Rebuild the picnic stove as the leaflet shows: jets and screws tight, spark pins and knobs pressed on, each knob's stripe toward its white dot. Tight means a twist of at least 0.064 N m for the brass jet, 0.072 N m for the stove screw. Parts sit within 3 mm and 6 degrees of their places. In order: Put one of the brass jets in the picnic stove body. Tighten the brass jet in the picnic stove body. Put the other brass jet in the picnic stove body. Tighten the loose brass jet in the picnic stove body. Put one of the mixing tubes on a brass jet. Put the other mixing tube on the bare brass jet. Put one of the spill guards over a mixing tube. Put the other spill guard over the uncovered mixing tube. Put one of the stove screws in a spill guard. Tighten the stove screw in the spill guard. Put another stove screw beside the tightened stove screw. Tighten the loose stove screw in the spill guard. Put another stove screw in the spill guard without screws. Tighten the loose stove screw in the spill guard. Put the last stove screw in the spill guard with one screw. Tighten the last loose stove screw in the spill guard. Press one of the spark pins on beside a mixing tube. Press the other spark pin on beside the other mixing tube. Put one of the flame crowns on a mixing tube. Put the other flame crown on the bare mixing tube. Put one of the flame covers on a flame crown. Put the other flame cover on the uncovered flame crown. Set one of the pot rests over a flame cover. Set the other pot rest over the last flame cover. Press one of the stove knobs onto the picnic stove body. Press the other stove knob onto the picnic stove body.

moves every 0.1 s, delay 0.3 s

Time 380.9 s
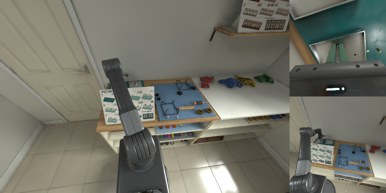C547 R441682453500600500491500400007e460579373 E494546

R502499499500560500500
R502499499500561500500
R502499499500561500500
R502499499500561500500
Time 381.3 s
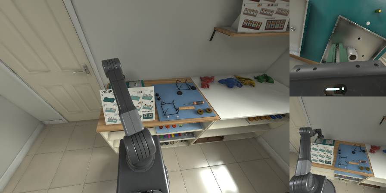C547 R441682453500600500418500443007e460579373 E494546

R502499499500561500500
R502499499500561500500
R502499499500561500500
R502499499500561500500
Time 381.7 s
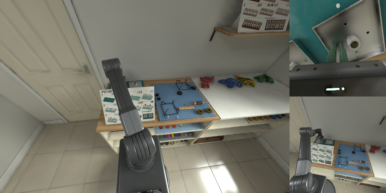C547 R441682453500600500404500528007e459579373 E494546

R502499499500560500500
R502499499500560500500
R502499499500561500500
R502499499500561500500
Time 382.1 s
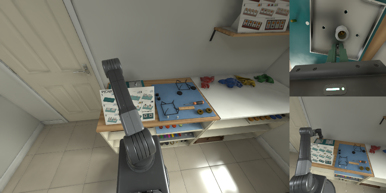C547 R441682453500600500461500592007e460579373 E494546

R502499499500561500500
R502499499500548500500
R502499499500524500500
hold
